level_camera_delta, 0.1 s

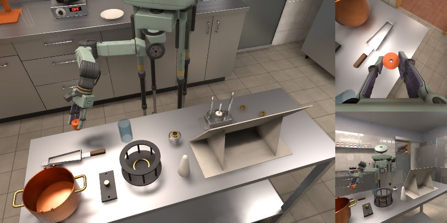R -396 777 685, -33 85 -40, -77 0 64, 36. Base. Camera 886, 0 72 70, 100 0 0

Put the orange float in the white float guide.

R538464519501491500492 B500500500
